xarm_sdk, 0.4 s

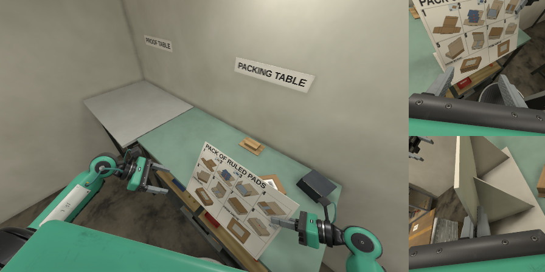R 348 -195 1081, 22 85 -47, 73 -46 -50, 3. L 382 222 1145, 23 -78 -58, -96 -28 1, 80. Base. Camera 133 17 1653, 71 15 -69, 20 -98 0
right.set_servo_cartesian([348.4, -194.8, 1081.2, -133.3, -46.7, 20.1])
right.set_gripper_position(22)
left.set_servo_cartesian([381.6, 222.2, 1145.2, 179.1, -54.7, -72.7])
left.set_gripper_position(616)
base.move(0.0, 0.0, 0.0)

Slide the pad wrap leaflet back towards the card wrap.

right.set_servo_cartesian([344.4, -202.2, 1082.1, -133.1, -47.0, 19.9])
right.set_gripper_position(0)
left.set_servo_cartesian([381.7, 222.4, 1145.1, 179.1, -54.8, -72.7])
